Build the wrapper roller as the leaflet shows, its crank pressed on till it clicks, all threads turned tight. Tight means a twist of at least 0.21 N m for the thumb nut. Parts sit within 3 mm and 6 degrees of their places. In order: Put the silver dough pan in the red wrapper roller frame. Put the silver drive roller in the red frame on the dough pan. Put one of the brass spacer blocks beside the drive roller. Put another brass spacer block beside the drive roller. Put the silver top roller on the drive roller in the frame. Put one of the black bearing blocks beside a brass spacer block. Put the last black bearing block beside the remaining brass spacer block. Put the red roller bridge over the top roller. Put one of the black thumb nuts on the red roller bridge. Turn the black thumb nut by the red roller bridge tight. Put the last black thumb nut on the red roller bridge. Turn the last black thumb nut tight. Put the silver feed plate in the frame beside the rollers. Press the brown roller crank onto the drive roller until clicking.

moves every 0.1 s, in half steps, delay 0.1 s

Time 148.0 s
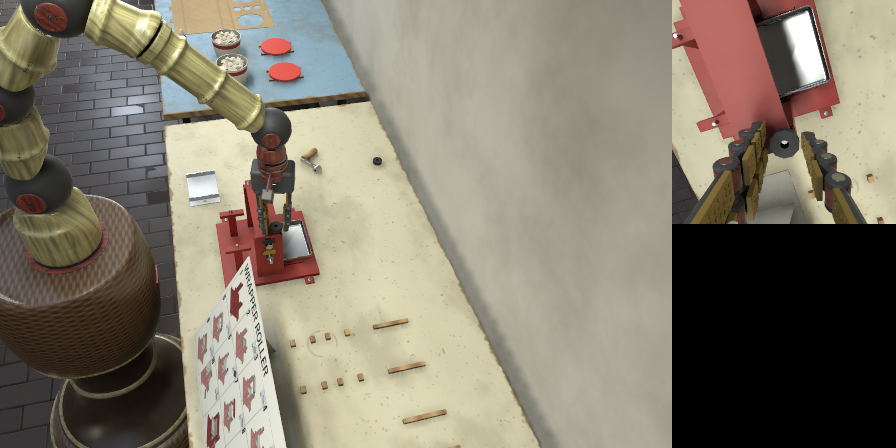C547 R477738474499600500598501521035e397603466

R498496498500384500500
R498496500500384498500
R498498500502396500500
R498498498500416500482
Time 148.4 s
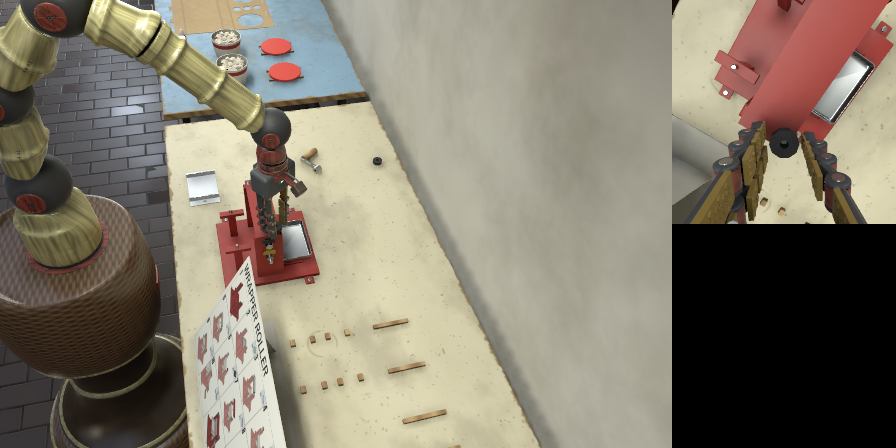C547 R477738474499600500550501587035e397603466

R500498498500452500500
R498496500
hold
hold
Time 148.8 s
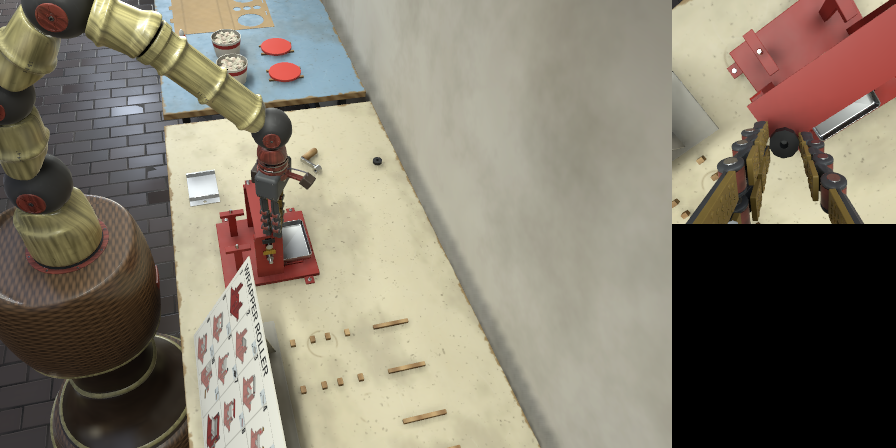C547 R477738474499600500530501595028e397603466

hold
hold
hold
R498496498500504500500
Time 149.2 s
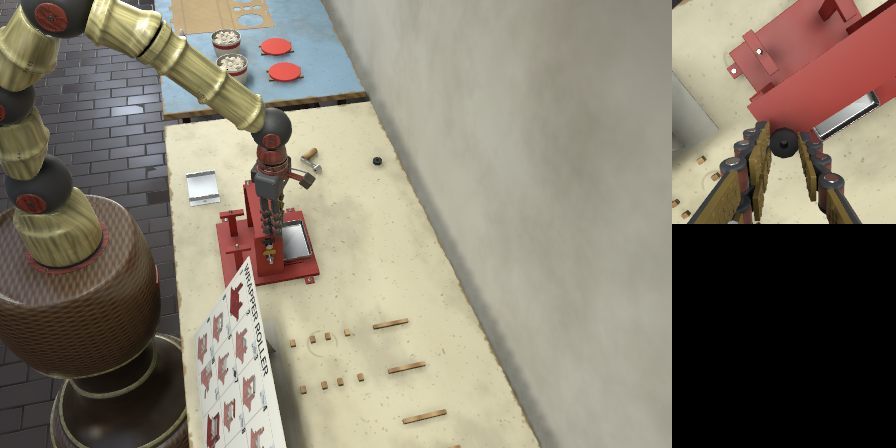C547 R477738474499600500530501595027e397603466

R498496498500534500500
R498496498500568500500
R498496498500594500500
R498496498500610500500
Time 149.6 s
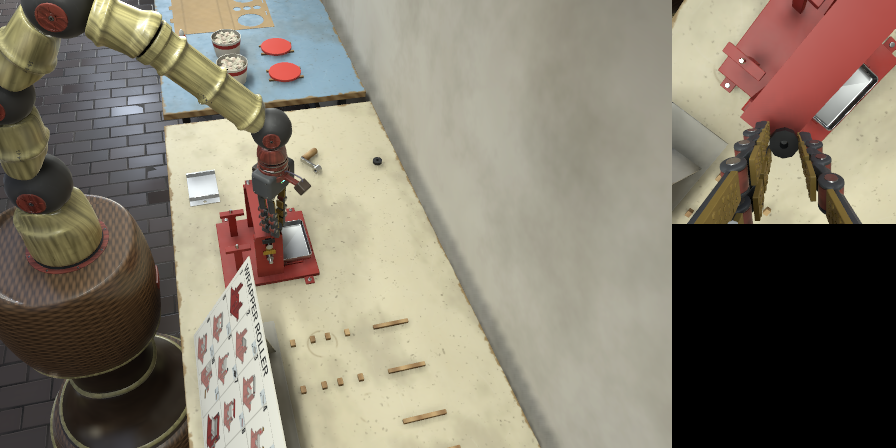C547 R477738474499600500569501572027e397603466

R498496498498616500500
R498496498498618500500
R498496498498618500500
R498496498500618500500
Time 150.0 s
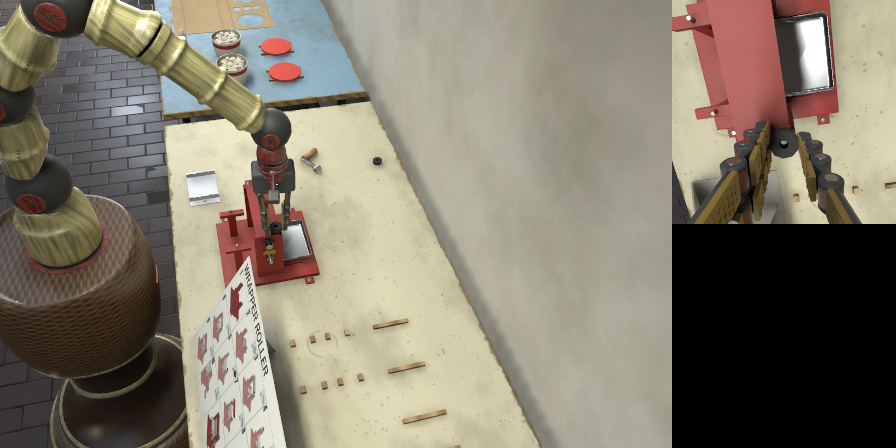C547 R477738474499600500600501492027e397603466

R498496498500616500500
R498496498500616500500
R498496498500618500500
R498496498500618500500
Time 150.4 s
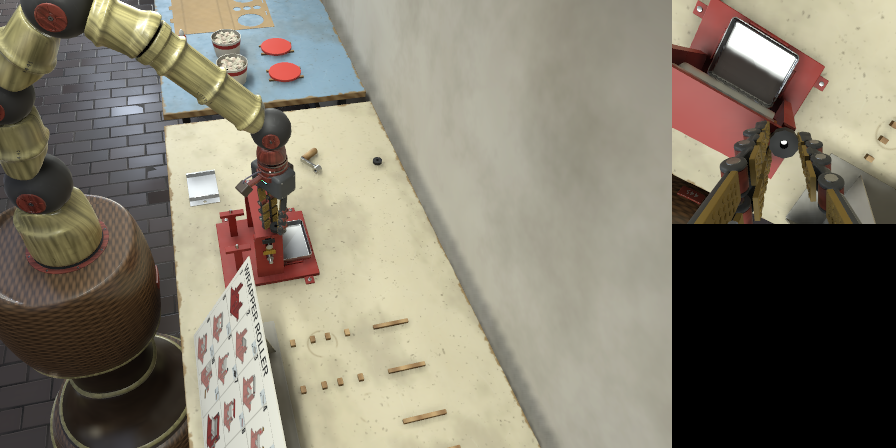C547 R478738474499600500557500418027e397603466

R498496498500618500500
R498496498500618500500
R498496500500618500500
R498496500500618500500
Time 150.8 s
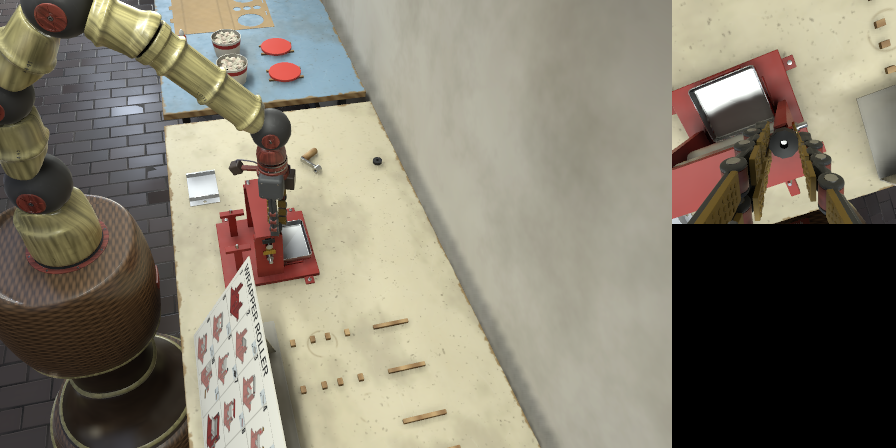C547 R478738474499600500472500404027e397603466

R498496500500618500500
R498496500500616500500
R498496500500616500500
R498496500498618500500
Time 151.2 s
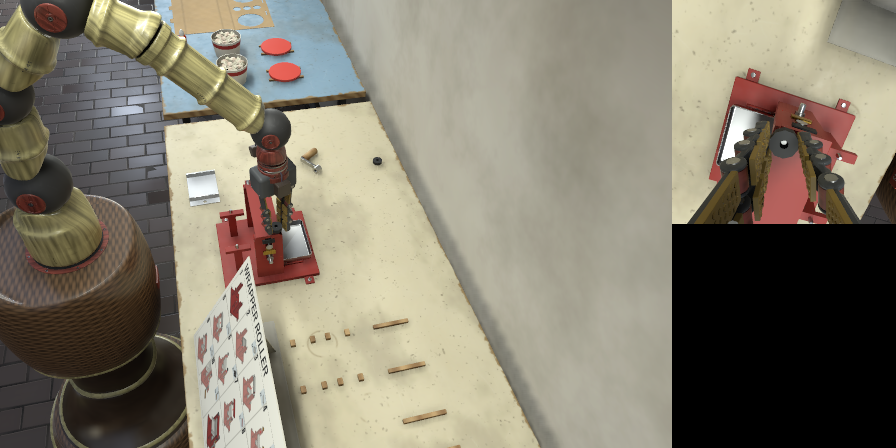C547 R477738474500600500408500461027e397603466

R498496500498618500500
R498496500500618500500
R498496500500618500500
R498496500500614500500
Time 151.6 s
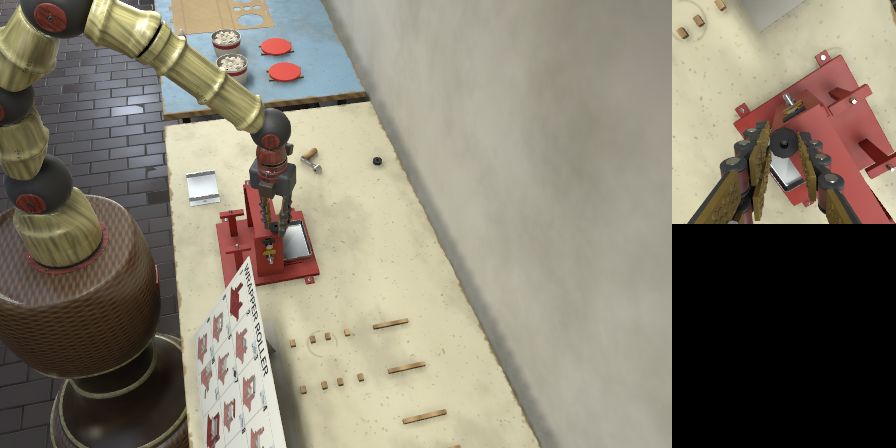C547 R477738474499600500412500548027e397603466

R498496500500602500500
R498496500500584500510
R498496500500550500508
hold
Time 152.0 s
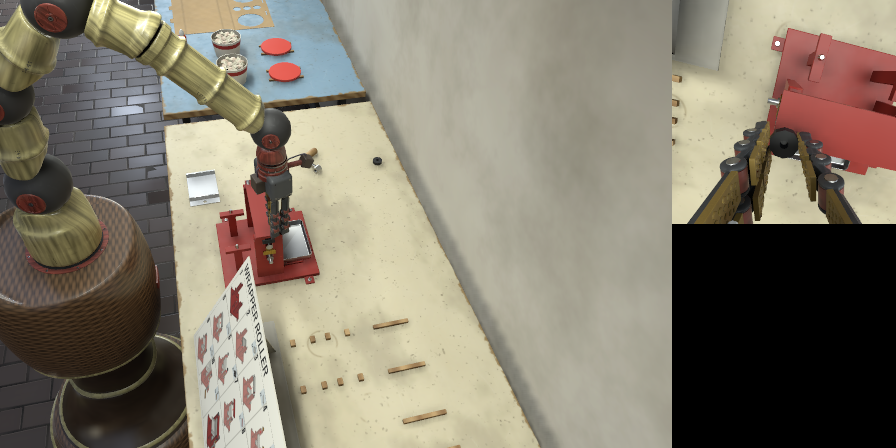C547 R477738474499600500455500589027e397603466

hold
hold
hold
hold
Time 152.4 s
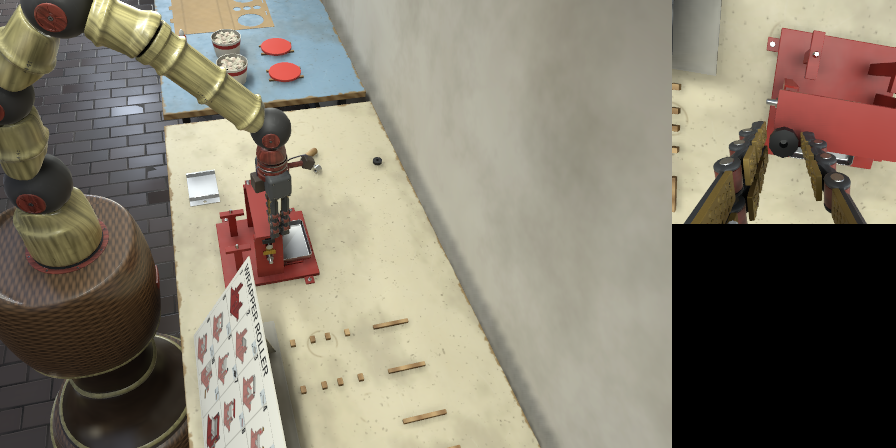C547 R477738474499600500456500590035e397603466

hold
R498498498
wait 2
R498496500500466500500
R498496500500430500500
R498498498500406500500
